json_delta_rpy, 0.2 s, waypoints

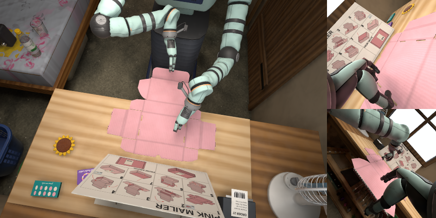R 395 -7 836, 20 3 -98, 96 19 21, 76, tips 13 -5 104, 17 82 106, 3 85 105. L 680 70 811, 0 0 -100, -94 34 0, 34, tips 13 -7 93, 12 -71 93, 5 -37 62. Base. Camera 961 2 1600, -39 -1 -92, -15 99 5

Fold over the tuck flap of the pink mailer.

{"right": {"position": {"x": 6.8, "y": 5.1, "z": -11.3}, "rotation": {"roll": 1.6, "pitch": -8.0, "yaw": -7.1}, "grip": 0.87, "thumb": {"thumb_x": 0.0, "thumb_y": 5.0, "thumb_z": 0.0}, "index": {"index_x": 0.2, "index_y": 0.0, "index_z": -1.4}, "middle": {"middle_x": 0.0, "middle_y": -5.0, "middle_z": 0.0}}, "left": {"position": {"x": 0.0, "y": 0.3, "z": -0.1}, "thumb": {"thumb_x": -0.2, "thumb_y": -0.1, "thumb_z": 0.0}, "index": {"index_x": 0.3, "index_y": -0.2, "index_z": 0.6}, "middle": {"middle_x": 0.0, "middle_y": 0.0, "middle_z": 0.1}}}
